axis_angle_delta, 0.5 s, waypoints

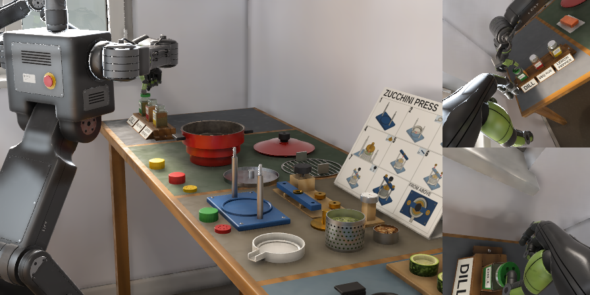R 613 161 110, 0 0 -100, 90 43 0, 30, tips 16 15 107, 16 78 107, 7 43 74, -10 40 66, -22 39 59. L 358 284 275, 0 0 -100, -82 58 0, 69, tips 15 -5 125, 24 -89 126, 6 -89 125, -10 -40 66, -22 -39 60. Base. Camera -1419 -1495 611, 81 52 -27, 54 -84 -1

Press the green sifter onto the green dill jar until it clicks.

right position: -0.1 0.0 -1.1; rotation: 0.26 0.05 -0.97 0.8; gripper: 3.2; thumb: 0.1 -0.2 0.0; index: 0.0 0.0 0.0; middle: 0.0 0.0 -0.1; ring: 0.0 0.0 0.0; little: 0.0 0.0 -0.1
left position: 0.1 0.0 0.0; gripper: 7.0; thumb: 0.0 0.0 0.0; index: 0.0 0.0 0.0; middle: 0.0 0.0 0.0; ring: 0.0 -0.1 -0.1; little: 0.0 0.0 0.0
base: 0.0 0.0 0.0
